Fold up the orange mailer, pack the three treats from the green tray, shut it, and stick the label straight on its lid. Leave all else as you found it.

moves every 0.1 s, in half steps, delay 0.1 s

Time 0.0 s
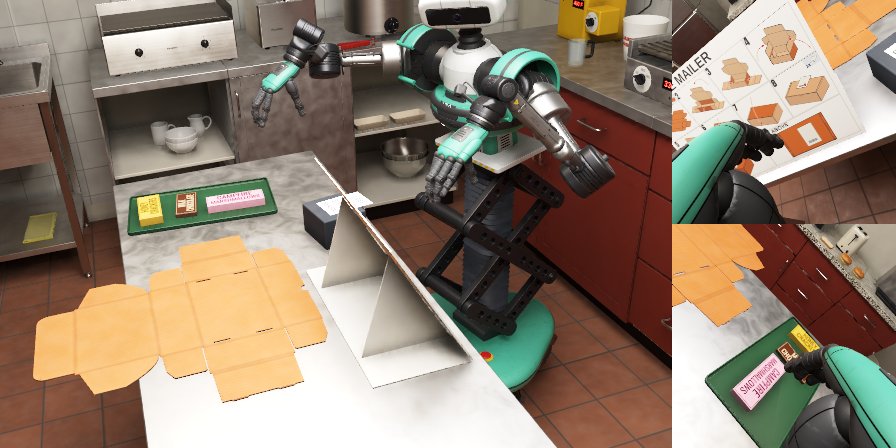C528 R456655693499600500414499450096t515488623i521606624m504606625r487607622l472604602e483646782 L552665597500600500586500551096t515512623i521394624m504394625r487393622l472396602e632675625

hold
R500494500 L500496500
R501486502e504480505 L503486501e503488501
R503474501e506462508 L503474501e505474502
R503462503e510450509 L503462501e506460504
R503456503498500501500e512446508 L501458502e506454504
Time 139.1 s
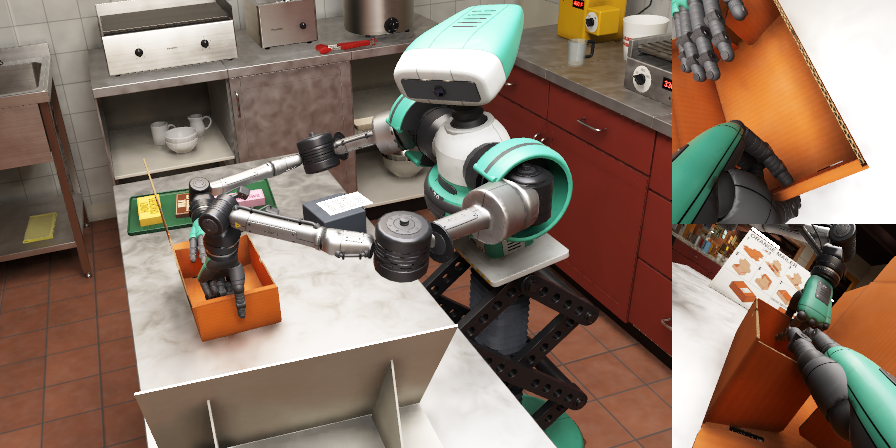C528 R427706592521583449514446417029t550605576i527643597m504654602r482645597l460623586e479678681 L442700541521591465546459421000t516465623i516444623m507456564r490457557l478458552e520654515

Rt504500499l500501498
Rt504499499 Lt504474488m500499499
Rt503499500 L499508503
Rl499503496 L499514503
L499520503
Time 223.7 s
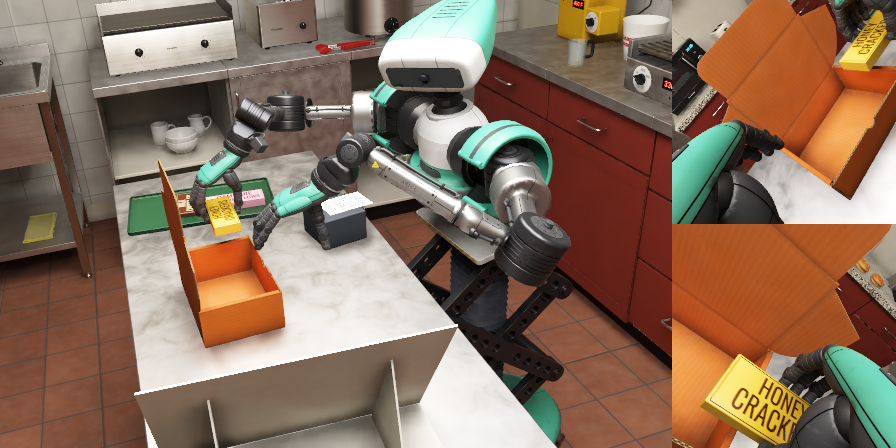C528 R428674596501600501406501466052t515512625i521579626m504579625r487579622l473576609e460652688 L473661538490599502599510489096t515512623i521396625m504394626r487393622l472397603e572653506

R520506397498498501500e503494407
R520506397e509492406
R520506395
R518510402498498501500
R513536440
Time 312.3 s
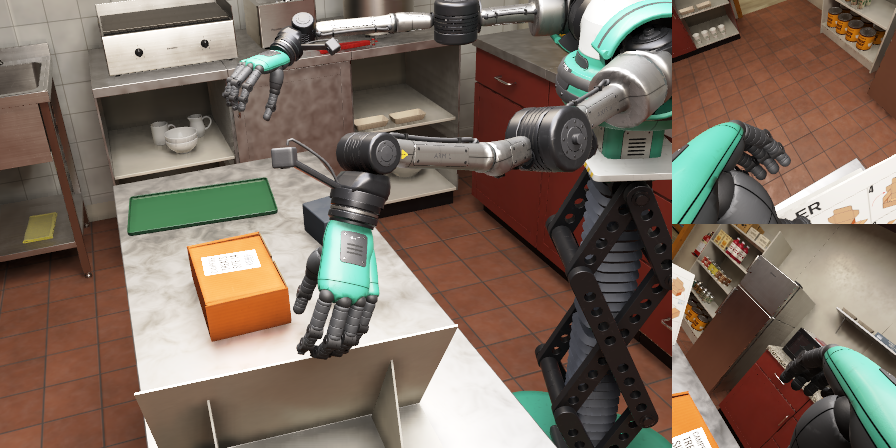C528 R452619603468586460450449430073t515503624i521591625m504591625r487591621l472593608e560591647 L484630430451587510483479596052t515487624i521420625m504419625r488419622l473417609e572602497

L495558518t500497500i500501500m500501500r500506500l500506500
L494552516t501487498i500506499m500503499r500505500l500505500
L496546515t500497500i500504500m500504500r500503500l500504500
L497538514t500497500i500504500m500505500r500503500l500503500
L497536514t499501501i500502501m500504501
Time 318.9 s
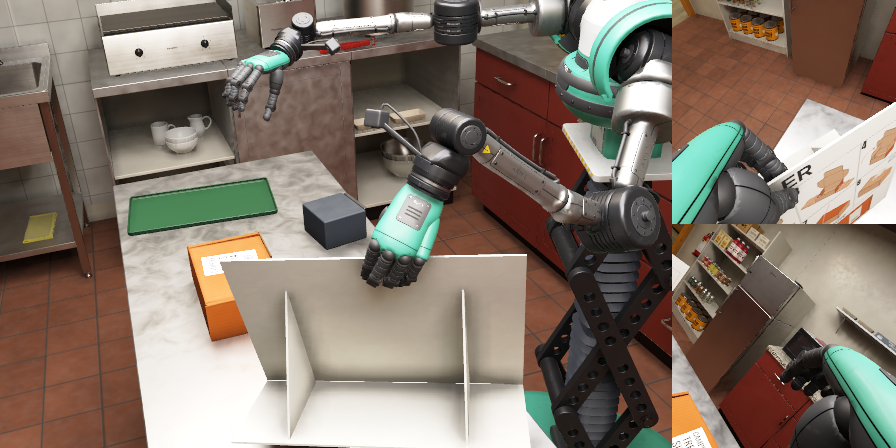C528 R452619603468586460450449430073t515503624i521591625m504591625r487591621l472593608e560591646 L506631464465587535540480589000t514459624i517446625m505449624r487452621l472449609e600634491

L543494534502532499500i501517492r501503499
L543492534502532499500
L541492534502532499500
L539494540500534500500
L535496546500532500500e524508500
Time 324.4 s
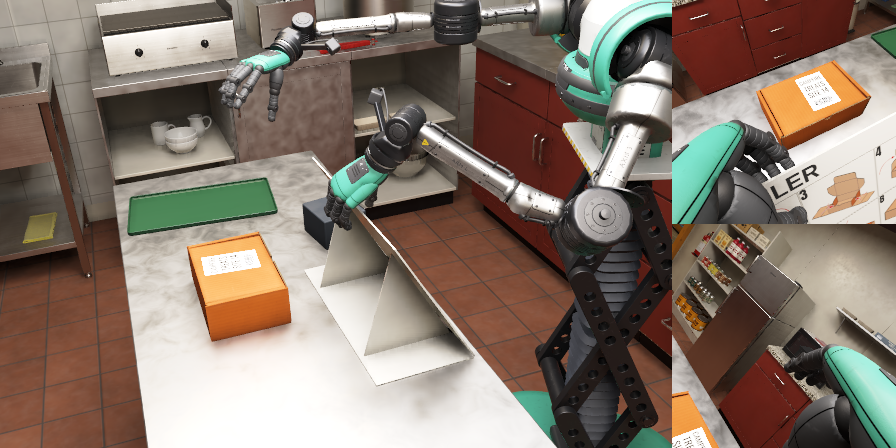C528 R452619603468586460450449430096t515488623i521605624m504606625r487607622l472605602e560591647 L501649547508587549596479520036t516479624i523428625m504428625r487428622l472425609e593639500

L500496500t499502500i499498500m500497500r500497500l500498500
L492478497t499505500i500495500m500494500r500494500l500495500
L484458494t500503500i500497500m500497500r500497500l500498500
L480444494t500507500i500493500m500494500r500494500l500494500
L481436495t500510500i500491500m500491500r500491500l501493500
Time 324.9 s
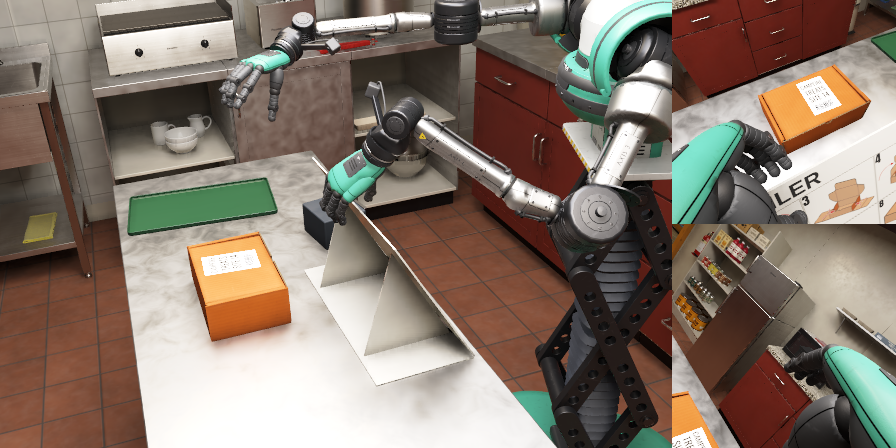C528 R452619603468586460450449430096t515488623i521605624m504606625r487607622l472605602e560591647 L500645547508587549596479520043t515482624i521424626m504423625r487423622l472421609e590637501

L481422495
L487412490t500501500i500499500m500499500r500499500l500499500
L512418468t500503500i500497500m500497500r500497500l500496500
L544430446t500508500i500492500m500492500r500492500l500494499
L560438432t500514500i500486500m500486500r500486500l500490497
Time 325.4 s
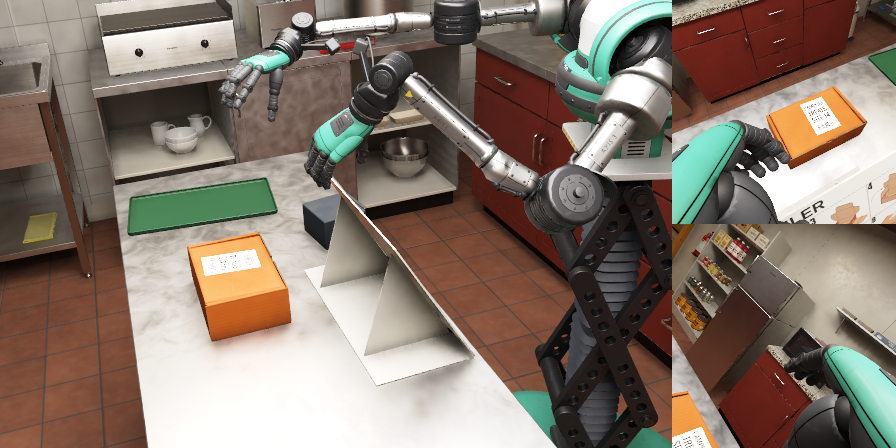C528 R452619603468586460450449430096t515488623i521605624m504606625r487607622l472605602e560591647 L497625543508587549596479520058t515490624i521416626m504417625r487416622l473414610e582628501

L559444435t500517500i500485500m500483500r500487500l500490496e532478453
L537464460t500515499i500489499m500485500r500488500l499486494e522480466
L513488485i500493499
Li500496499r500493500
hold
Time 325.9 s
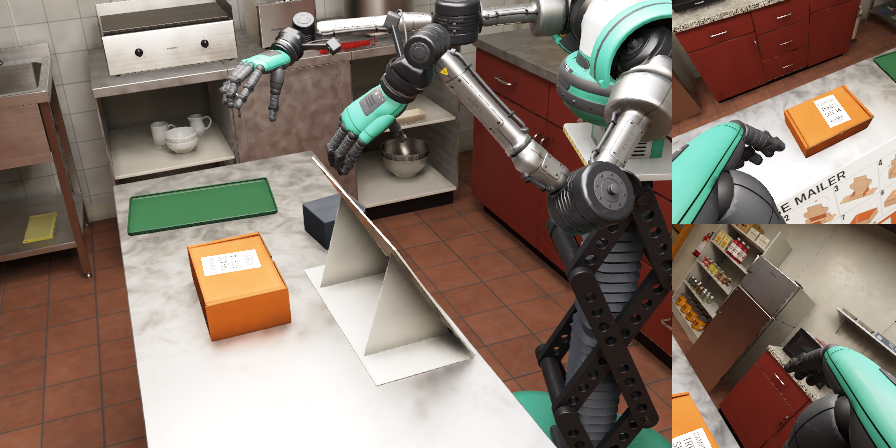C528 R452619603468586460450449430096t515488623i521605624m504606625r487607622l472605602e560591647 L508614531508587549596480521096t515511623i521399626m504395625r487397622l472398604e588624492

hold
hold
hold
hold
hold
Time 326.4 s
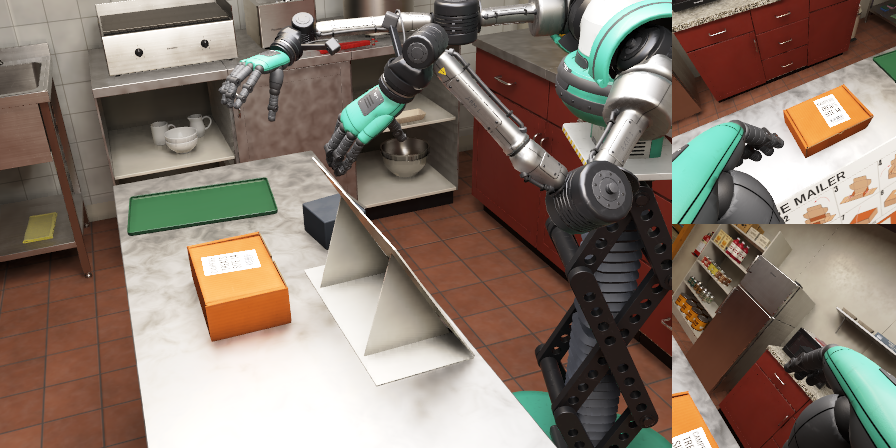C528 R452619603468586460450449430096t515488623i521605624m504606625r487607622l472605602e560591647 L508614531508587549596479520096t515512623i521394624m504394625r487393622l472397603e587624492

hold
hold
hold
hold
hold
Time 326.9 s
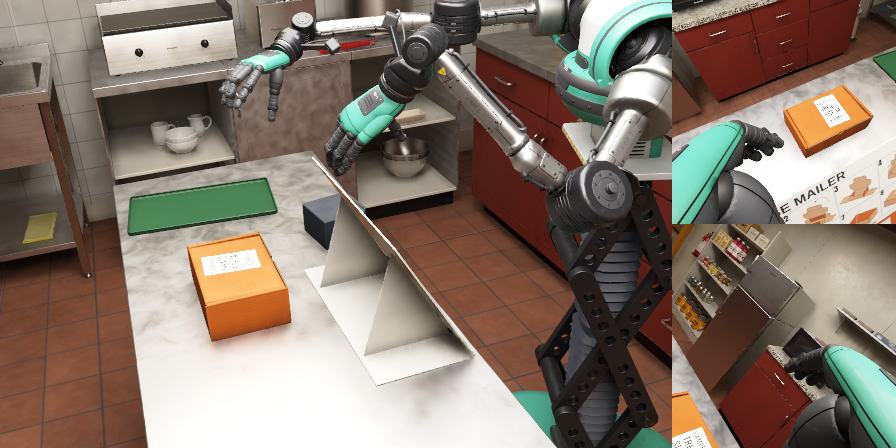C528 R452619603468586460450449430096t515488623i521605624m504606625r487607622l472605602e560591647 L508614531508587549596479520096t515512623i521394624m504394625r487393622l472397603e587624492

hold
hold
hold
hold
hold
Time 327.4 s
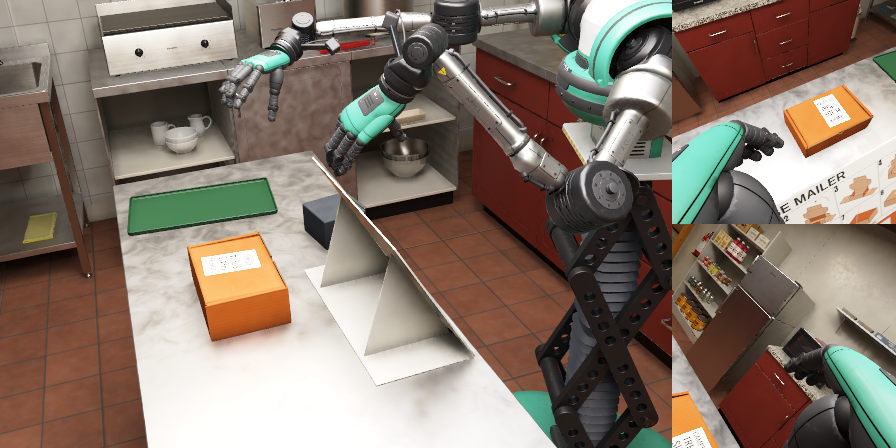C528 R452619603468586460450449430096t515488623i521605624m504606625r487607622l472605602e560591647 L508614531508587549596479520096t515512623i521394624m504394625r487393622l472397603e587624492

done
